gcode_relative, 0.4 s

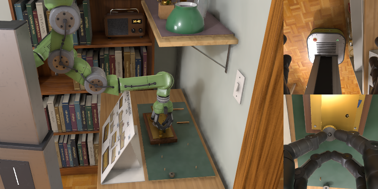R 208 -573 114, 2 0 -100, 34 -94 0, 9, tips 16 -12 145, 18 12 146, -18 6 144, -18 -5 144. L 457 -42 258, 0 0 -100, 0 -100 0, 126, tips 18 74 147, 18 -74 147, -18 -74 147, -18 74 147. Base. Camera -1007 -614 983, 86 10 -50, 11 -99 0

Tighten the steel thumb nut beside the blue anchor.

T1 G91 G1 X0.1 Y-1.1 Z12.4 A0.0 B0.0 C0.0 S20.9
T1 M100 (thumb) -0.5 -24.3 8.6
T1 M100 (index) 0.0 31.6 13.1
T1 M100 (middle) 0.0 29.7 12.0
T1 M100 (ring) 0.0 -30.8 12.1
T2 G91 G1 X0.0 Y-1.4 Z-0.2
